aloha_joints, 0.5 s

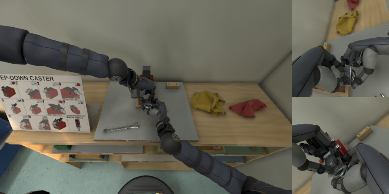R joints 10 26 -56 126 -39 -59 142, 474 -4 145, 61 75 -25, 77 -63 -1, 23, tips 14 20 124, 14 72 126, 6 45 63, -10 43 56, -22 42 51. L joints 113 27 -123 112 85 -28 27, 475 -4 175, 0 0 -100, -47 88 0, 3, tips 16 -34 124, 16 -59 124, 7 -45 62, -10 -43 56, -22 -42 51. Torso joints 740. Base. Head 0 50. Camera 127 0 607, 64 0 -77, 0 -100 0
[1.978, 0.464, -2.153, 1.949, 1.482, -0.483, 0.471, 0.03, 0.016, -0.034, 0.124, 0.016, -0.059, 0.124, 0.007, -0.045, 0.062, -0.010, -0.043, 0.056, -0.022, -0.042, 0.051, 0.181, 0.455, -0.976, 2.191, -0.688, -1.032, 2.484, 0.24, 0.014, 0.020, 0.124, 0.014, 0.072, 0.126, 0.006, 0.045, 0.063, -0.010, 0.043, 0.056, -0.022, 0.042, 0.051, 0.740, 0.000, 0.000, 0.000, -0.001, 0.872]

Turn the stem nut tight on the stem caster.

[1.702, 0.517, -1.833, 1.724, 2.042, -0.803, -0.656, 0.00, 0.017, -0.046, 0.120, 0.017, -0.050, 0.121, 0.007, -0.044, 0.063, -0.010, -0.044, 0.056, -0.021, -0.041, 0.051, 0.182, 0.455, -0.976, 2.196, -0.684, -1.035, 2.480, 0.08, 0.017, 0.038, 0.121, 0.018, 0.053, 0.121, 0.006, 0.045, 0.063, -0.010, 0.043, 0.056, -0.022, 0.042, 0.051, 0.739, 0.000, 0.000, 0.000, -0.003, 0.872]
